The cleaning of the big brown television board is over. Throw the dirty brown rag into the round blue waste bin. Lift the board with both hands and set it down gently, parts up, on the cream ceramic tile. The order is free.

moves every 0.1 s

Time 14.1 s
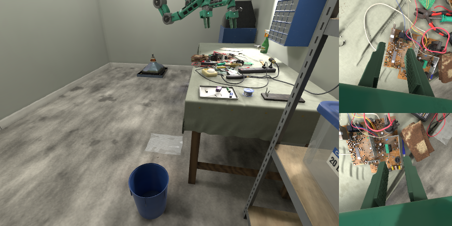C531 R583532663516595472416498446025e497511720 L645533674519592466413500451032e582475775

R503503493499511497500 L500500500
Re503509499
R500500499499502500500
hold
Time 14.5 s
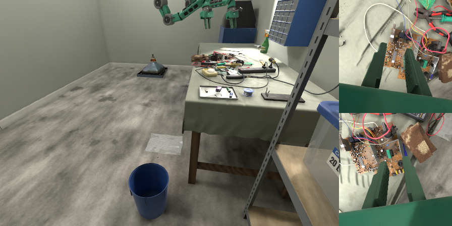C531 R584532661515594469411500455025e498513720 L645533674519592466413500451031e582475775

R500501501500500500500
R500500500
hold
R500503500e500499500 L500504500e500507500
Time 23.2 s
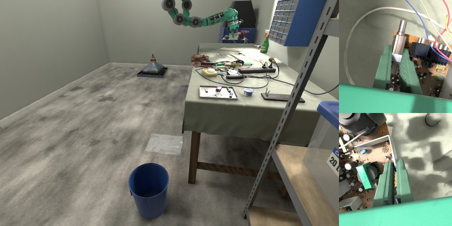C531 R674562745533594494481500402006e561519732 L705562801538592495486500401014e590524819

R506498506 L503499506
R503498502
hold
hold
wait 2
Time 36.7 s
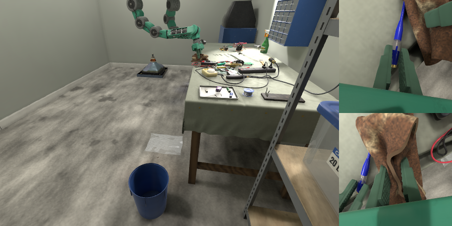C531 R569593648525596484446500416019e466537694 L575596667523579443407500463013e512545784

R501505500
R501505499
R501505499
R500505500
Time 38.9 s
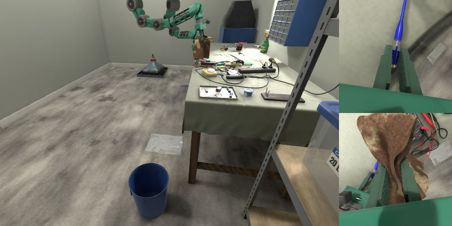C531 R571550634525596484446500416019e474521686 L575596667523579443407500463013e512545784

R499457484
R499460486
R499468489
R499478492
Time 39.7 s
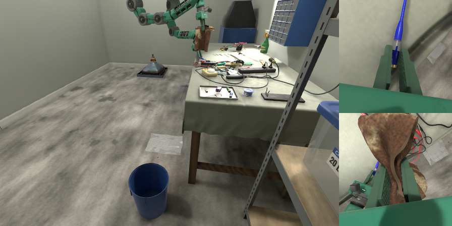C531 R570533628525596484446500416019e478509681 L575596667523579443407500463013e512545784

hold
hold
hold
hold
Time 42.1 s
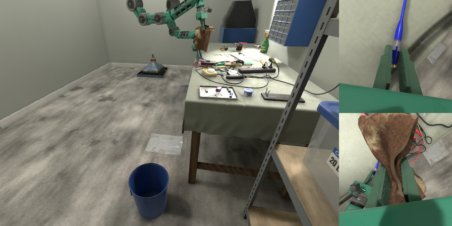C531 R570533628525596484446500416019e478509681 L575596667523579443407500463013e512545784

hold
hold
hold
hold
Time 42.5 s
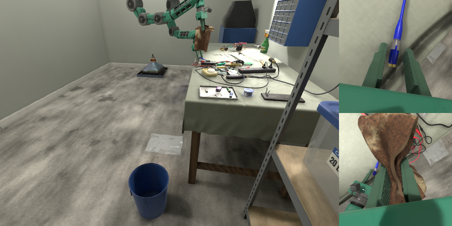C531 R570533628525596484446500416019e478509681 L574596667522579443407500463030e512545784

hold
L500496502
L498488506
L497476511500500500503
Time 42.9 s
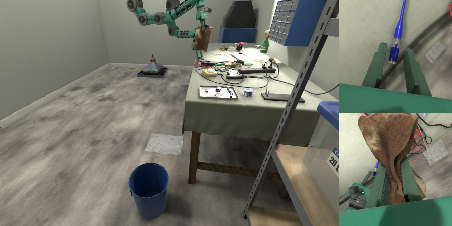C531 R570533628525596484446500416019e478509681 L574593669523579443407500463030e511544786

L496464517
L497456521500500500510
L499453523
L500453524501500500517
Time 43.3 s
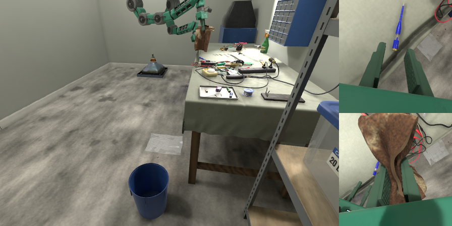C531 R570533628525596484446500416019e478509681 L573574678523579443407500463038e507541791

R500500500 L500455523
L501462520500500500508
L501472515
L500484508
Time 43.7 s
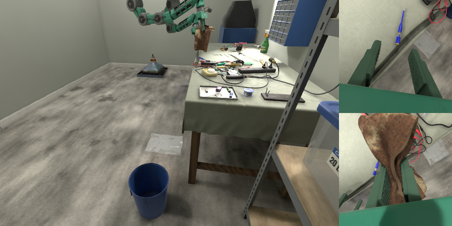C531 R570533628525596484446500416019e478509681 L573560686523579443407500463050e505538795

L500493503
hold
hold
hold
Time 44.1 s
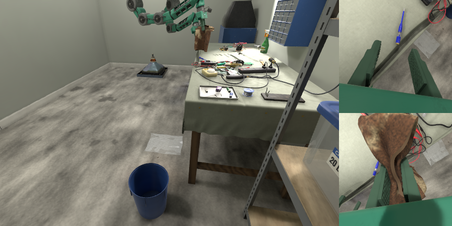C531 R570533628525596484446500416019e478509681 L573559686523579443407500463050e505537795

hold
hold
hold
hold
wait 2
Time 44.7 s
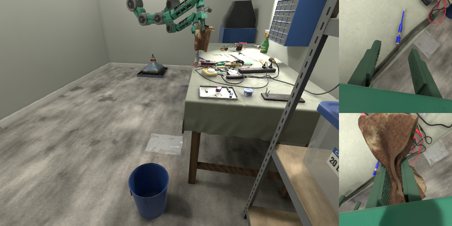C531 R570533628525596484446500416019e478509681 L573559686523579443407500463050e505537795

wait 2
B503498500
B507495499
B512491498
B516488498
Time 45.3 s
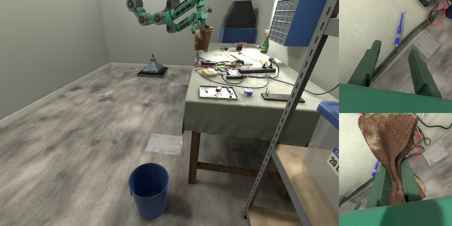C531 R570533625525596484446500416019e478509677 L573559683523579443407500463050e505537791

B520484498
B524481497
R500500500501500500500 B528478496
B532476496
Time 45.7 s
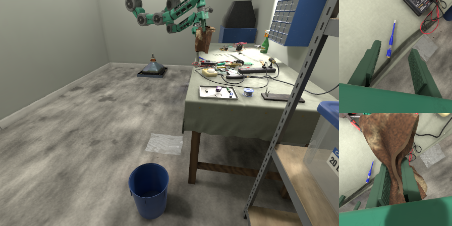C531 R569534611524596484445500416019e478509664 L573559669522579442407500464050e506537778

B535473495
B538470495
B542468494
B545466494
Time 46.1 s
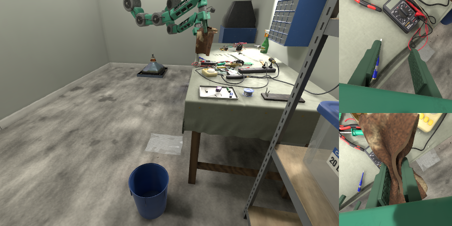C531 R568533589524596484444500417019e477509644 L572559647521579442406500465050e507537757

B547463494
B550461494
L499500499 B552459493
B553458493
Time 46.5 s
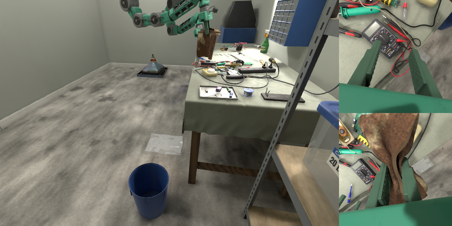C531 R565533560524596483442500418019e476509617 L571559617520579442406500467050e508537729

B555457492
B557456492
B558455492
B559454493
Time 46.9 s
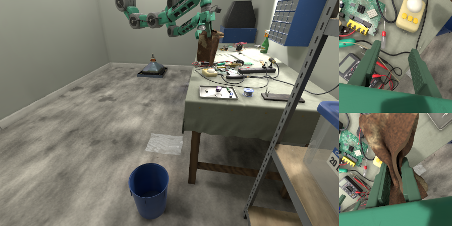C531 R562533527524596483441500419019e473509585 L569559584519579441405500469050e508537697

B559454492
B560453492
B559454492
B560454492
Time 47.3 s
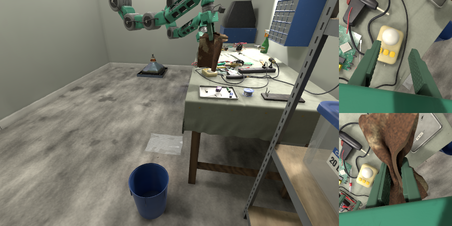C531 R557533492523596482439500421019e470509553 L565559549517579441404500472050e507537664

B558455492
B557455493
B555457493
B553458493
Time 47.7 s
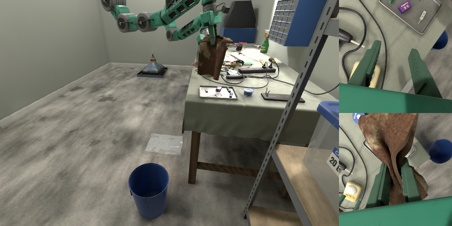C531 R552533458523596482437500422019e467509521 L562559515516579440403500474050e506537632

B552459493
B550461493
B548463494
B545465494
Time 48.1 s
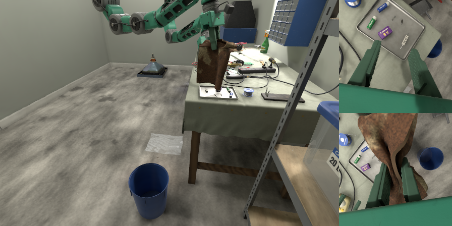C531 R547533429522596482436500423019e463509493 L557559486515579440403500476050e505537603

B542468494
B539470495
B535473496
B532475496
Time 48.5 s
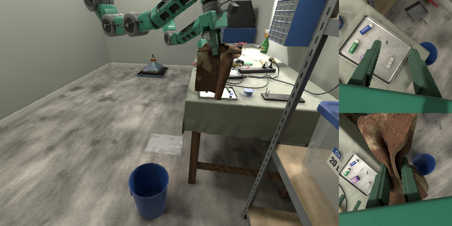C531 R542533406522596481435500424019e459509472 L554559463514579440403500477050e503537581

B528478496
B524481496
B520484497
B517487498
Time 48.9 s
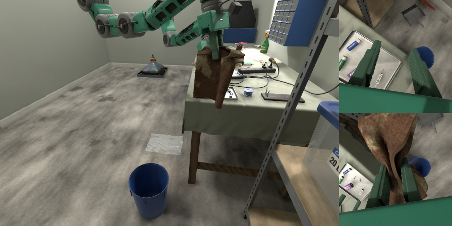C531 R539533392522596481434500425019e457509459 L551559448513579440402500478050e502537567

B513491499
B508494499
R500500501500502500500
hold
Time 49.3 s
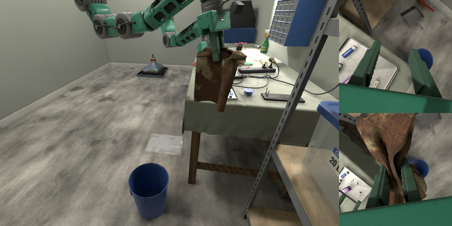C531 R538533387522596481433500426019e456509454 L551559443513579440402500479050e501537562

hold
hold
hold
hold
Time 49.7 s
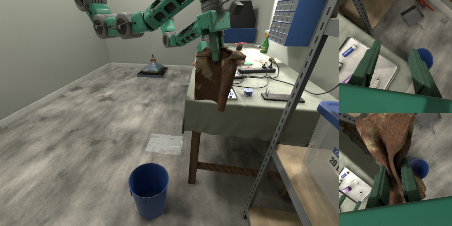C531 R538533387522596480433500426019e456509454 L551559444513579440402500479050e501537562

hold
hold
hold
hold
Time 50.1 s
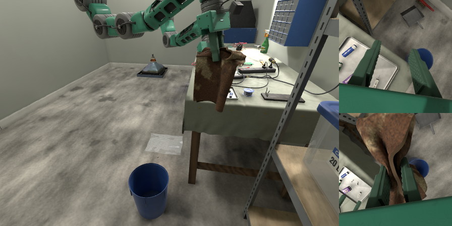C531 R538533387522596481433500426019e456509454 L551559444513579440402500479050e501537562

R494507502500502500500
R487515505500503500500
R478527508500504500500
R471534509500506500500
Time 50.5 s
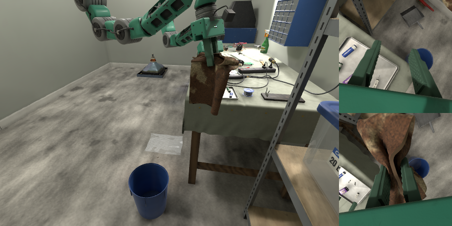C531 R533539389522595479431500428019e452516457 L551559444513579440402500479050e501537562

R467541511500507500500
R466541512500506500500
R466541512501506501500
R465542511501507501500
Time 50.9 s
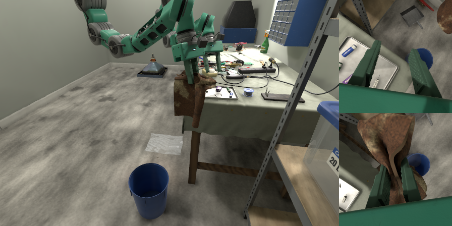C531 R519557394520595478425500433018e440532465 L551559444513579440402500479050e501537562

R466542511500507500500
R466541511500507500500
R465542512500507500500
R466542512500506500500
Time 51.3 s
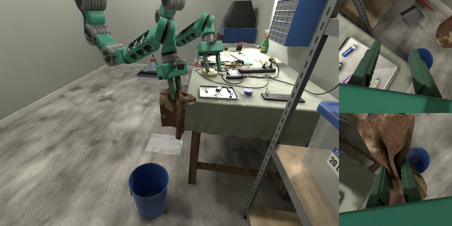C531 R504574399518595476420500440018e426544475 L551559444513579440402500479050e501537562

R465542512500506501500
R465542512500507501500
R466541511500507500500
R467541511500507500500
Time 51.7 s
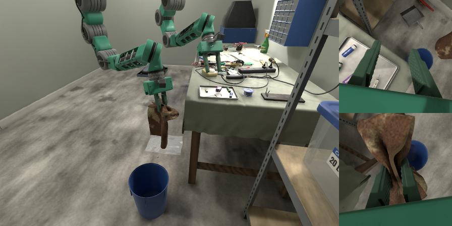C531 R489592404516595475416500446018e414552486 L551559444513579440402500479050e501537562

R467542511500507500500
R469544510500507500500
R472546510500507500500
R475548509500507500500
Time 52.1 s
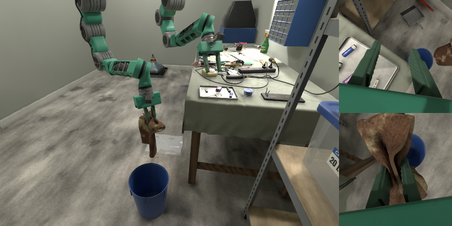C531 R476611409514595474411500454018e404555495 L551559444513579440402500479050e501537562

R478550507499507500500
R481551506499507500500
R485551505500507500500
R488552503500507500500
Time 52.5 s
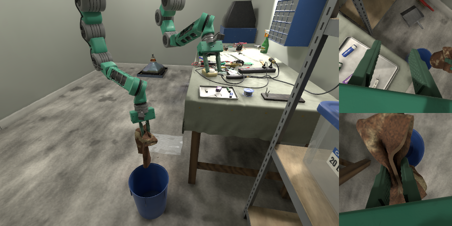C531 R469630411512595472408500461018e400557500 L551559444513579440402500479050e501537562

R492553502499507500500
R495554502499507499500
R498554501499507499500
R499553500500507500500
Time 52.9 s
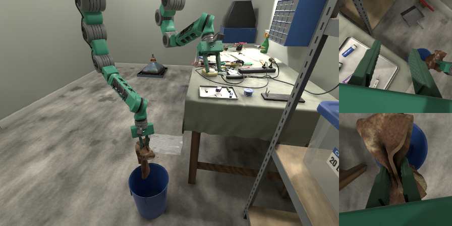C531 R465657412509595471405500470018e402559497 L551559444513579440402500479050e501537562

R500551499500506500500
R500547499499506500500
R500536500499505500500
R500523500
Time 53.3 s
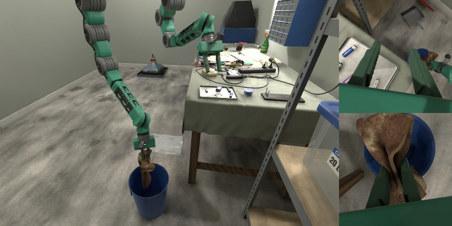C531 R465675412507595470403500476018e410560488 L551559443513579440402500479050e501537562

R500511500500502500500
hold
hold
hold
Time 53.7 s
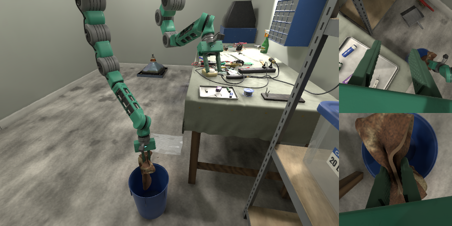C531 R465679412507595470403500478018e412560486 L551559444513579440402500479050e501537562

hold
hold
hold
hold
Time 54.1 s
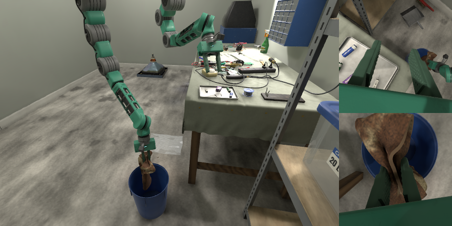C531 R465679412507595470403500477018e412560486 L551559444513579440402500479050e501537562

hold
hold
hold
hold
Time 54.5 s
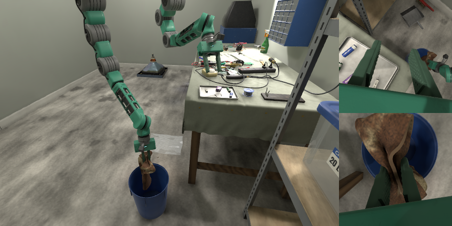C531 R465679412507595470403500477018e412560486 L551559444513579440402500479050e501537562

hold
hold
hold
hold
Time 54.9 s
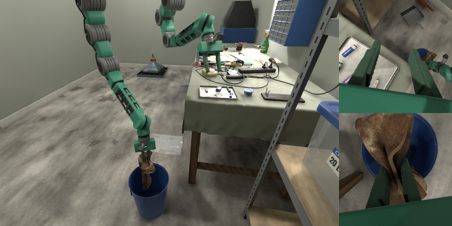C531 R465679412507595470403500477018e412560486 L551559444513579440402500479050e501537562

R500500500500500500540
R500500500500500500540
R499500500500501500540
R499500500500502500540
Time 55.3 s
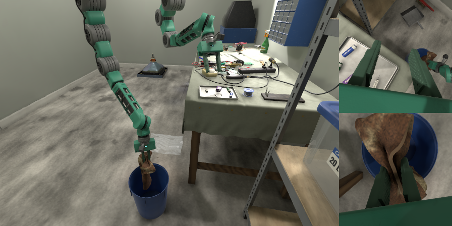C531 R465680412507595470403500477023e412560486 L551559444513579440402500479050e501537562

R500500500500502500540
R500500500500501500540
R500500499500500500540
R500500500500500500540
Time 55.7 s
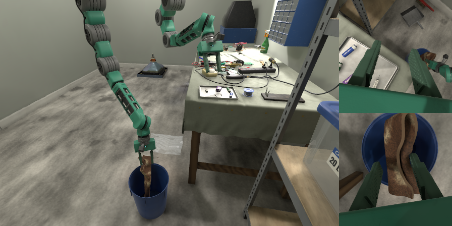C531 R465680412507595470403500478054e412560486 L551559444513579440402500479050e501537562

R500500500500500500535
hold
hold
hold
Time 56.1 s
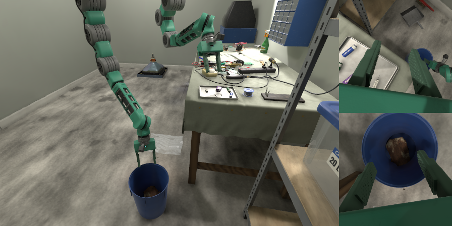C531 R465680412507595470403500478080e412560486 L551559444513579440402500479050e501537562

hold
hold
hold
R499494501
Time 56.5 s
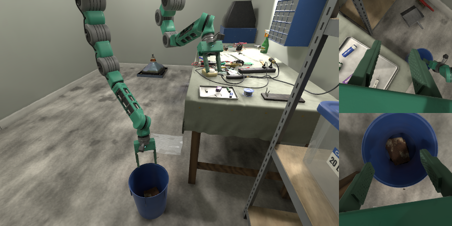C531 R465679412507595470403500478085e412560486 L551559444513579440402500479050e501537562

R497486503500500500507
R495474506
R493464510500500500513
R492456511
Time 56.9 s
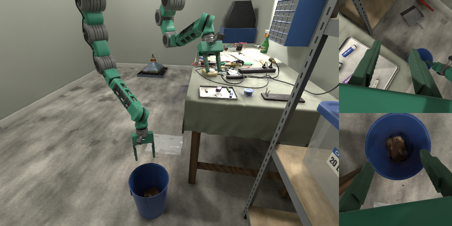C531 R463667415507595470403500478086e405560494 L551559444513579440402500479050e501537562

R491452512501500500517
R492452511
R493455510500500500508
R494465508
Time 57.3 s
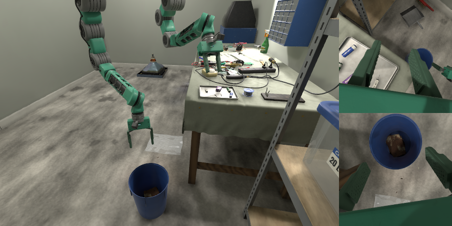C531 R459647420507595470403500478104e395558505 L551559444513579440402500479050e501537562

R496476506
R498487503
hold
R500499499
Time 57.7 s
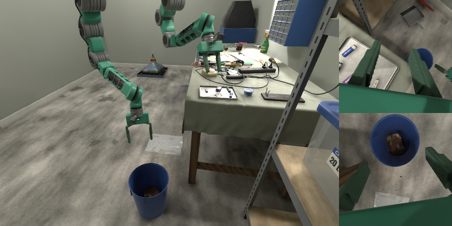C531 R458642421507595470403500478104e392557508 L551559444513579440402500479050e501537562

hold
hold
hold
hold
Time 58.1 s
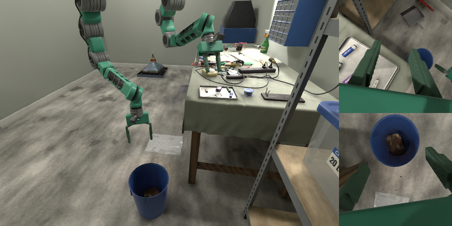C531 R458642421507595470403500478104e392557508 L551559444513579440402500479050e501537562

hold
hold
hold
hold
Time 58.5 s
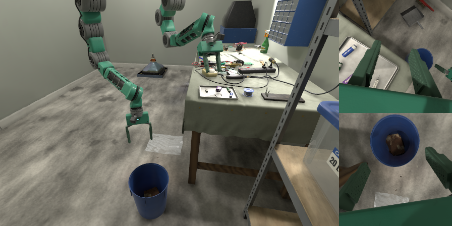C531 R458642421507595470403500478104e392557508 L551559444513579440402500479050e501537562

done
